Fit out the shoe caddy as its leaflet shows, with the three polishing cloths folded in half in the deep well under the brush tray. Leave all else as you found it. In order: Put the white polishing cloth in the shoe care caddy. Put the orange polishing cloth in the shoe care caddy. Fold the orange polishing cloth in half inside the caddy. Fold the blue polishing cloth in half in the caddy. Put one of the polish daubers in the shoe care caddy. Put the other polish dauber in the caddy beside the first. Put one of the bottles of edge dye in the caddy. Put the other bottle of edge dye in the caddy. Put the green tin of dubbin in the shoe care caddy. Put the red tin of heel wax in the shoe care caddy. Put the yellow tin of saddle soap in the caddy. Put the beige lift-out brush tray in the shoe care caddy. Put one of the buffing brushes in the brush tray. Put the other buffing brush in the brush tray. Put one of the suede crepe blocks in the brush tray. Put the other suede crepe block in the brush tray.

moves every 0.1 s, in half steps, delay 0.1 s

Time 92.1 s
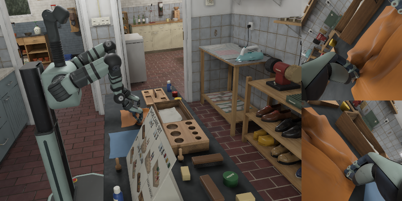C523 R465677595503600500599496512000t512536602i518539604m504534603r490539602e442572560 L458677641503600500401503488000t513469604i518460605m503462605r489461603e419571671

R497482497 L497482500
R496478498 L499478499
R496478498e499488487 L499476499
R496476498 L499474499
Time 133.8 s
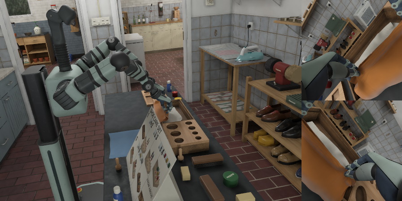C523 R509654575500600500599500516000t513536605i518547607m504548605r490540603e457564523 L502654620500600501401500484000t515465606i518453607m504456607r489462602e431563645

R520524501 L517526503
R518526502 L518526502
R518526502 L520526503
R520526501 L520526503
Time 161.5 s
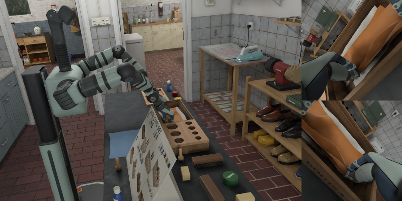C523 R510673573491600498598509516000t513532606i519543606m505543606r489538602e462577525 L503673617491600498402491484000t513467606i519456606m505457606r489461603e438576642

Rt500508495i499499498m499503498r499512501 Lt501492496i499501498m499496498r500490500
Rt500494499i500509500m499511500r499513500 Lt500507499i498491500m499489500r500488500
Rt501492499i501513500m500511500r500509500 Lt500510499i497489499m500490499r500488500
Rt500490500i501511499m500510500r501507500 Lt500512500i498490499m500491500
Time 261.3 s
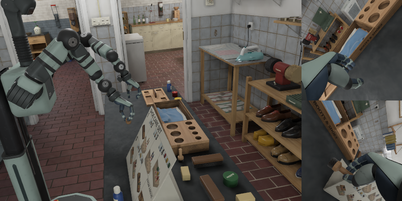C523 R458637526501595469600500502010t513527604i517550605m503550605r490544602e407533515 L460636595479598497403479484036t513485605i518437605m504436605r489436602e395550625

Re504508504
R499498499
hold
hold
hold
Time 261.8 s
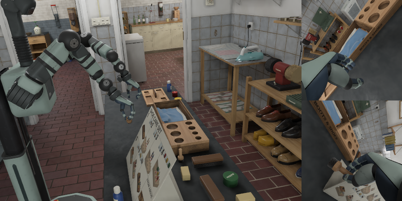C523 R459637528501594466600500502010t513527604i517550605m503550605r490544602e407535516 L460636595479598497403479484036t513485605i518437605m504436605r489436602e395550625

hold
R499500496
R500500494
hold
Rt500516494
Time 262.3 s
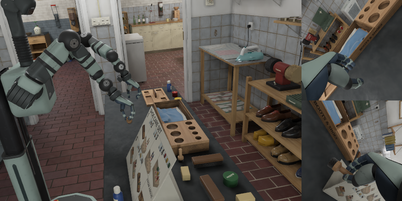C523 R459637527501594466600500502010t513527604i517550605m503550605r490544602e407535516 L460636595479598497403479484036t513485605i518437605m504436605r489436602e395550625

hold
hold
B504502500
B511505500
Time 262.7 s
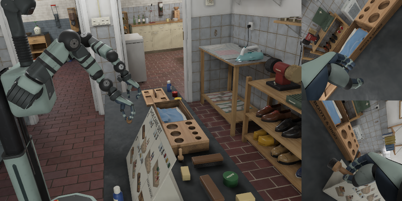C523 R459637527501594466600500502010t512527604i517549605m503550605r490544602e407535516 L460636595479598497403479484036t513485605i518437605m504436605r489436602e395550625

B520509500
B529513500
B536517500
B542519500
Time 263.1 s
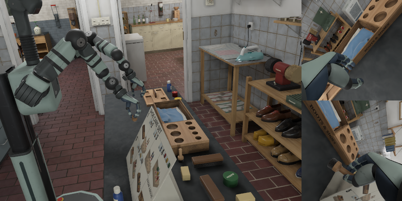C523 R468637533501594466600500502010t512527604i517549605m503550605r490544602e415535521 L469636601480598497403479484036t513485605i518437605m504436605r489436602e403550630

B545521500
B548522501
B548522501
B547522500
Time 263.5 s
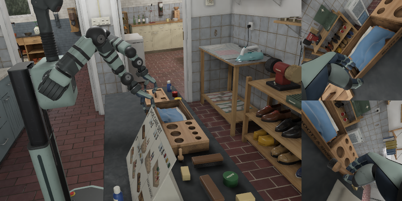C523 R484637545501594466600500502010t512527604i517549605m503550605r490544602e432535534 L485636613479598497404479484036t513485605i518437605m504436605r489436602e420550642

B543521500
B538518500
B532515500
B525511500
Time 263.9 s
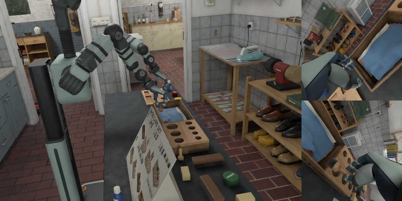C523 R503637560501594466600500502010t512527604i517549605m503550605r490544602e449535546 L504636627479598496404479484036t513485605i518437605m504436605r489436602e437550655

B517507500
B508503500
R496498496
hold
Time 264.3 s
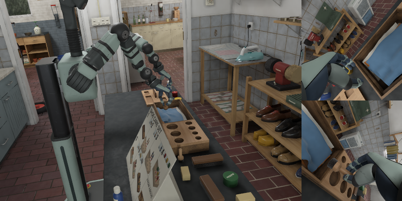C523 R509637563501594466600500502010t512527604i517549605m503550605r490544602e456534551 L510636631479598497404479484036t513485605i518437605m504436605r489436602e444550660

hold
hold
hold
hold
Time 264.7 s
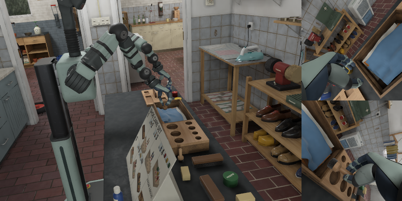C523 R508637563501594466600500502010t512527604i517549605m503550605r490544602e456535551 L509636630480598497403479484036t513485605i518437605m504436605r489436602e444550660

Rt502516495m501492497
hold
hold
R502498496497500500500
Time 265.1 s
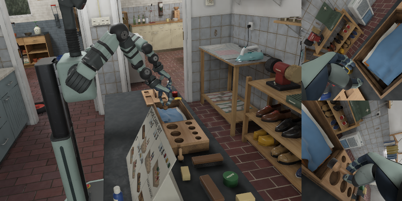C523 R508637563501594466600500502010t513527604i517549605m504549606r490544602e456535551 L509636630479598497403479484036t513485605i518437605m504436605r489436602e444550660

R506500492494498500500e513510496
R512500486490496498500e519516491
R516500479484494498500e516518499
R520500475479492498500e515522505
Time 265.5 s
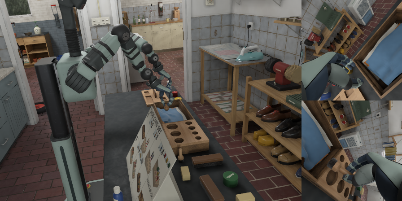C523 R510637561502592461600500504010t513527604i517549605m504549606r490544602e458536550 L509636630479598497404479484036t513485605i518437605m504436605r489436602e444550660

R522500474477492497500e518526505
R523500472475492497500e515526507
R523500469475492497500e515526507
R525500471476492498500e518528502
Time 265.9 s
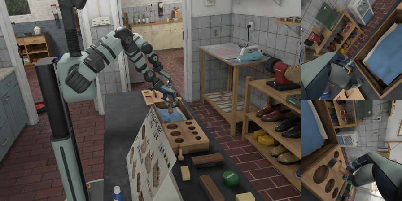C523 R515637555506585447600499510010t513527604i517549605m504549606r490544602e461541552 L509636630480598497403479484036t513485605i518437605m504436605r489436602e444550660

R526502470476492498500e523532498
R525502468475490497500e523534498
R525502468477490497500
R529502467477492497500
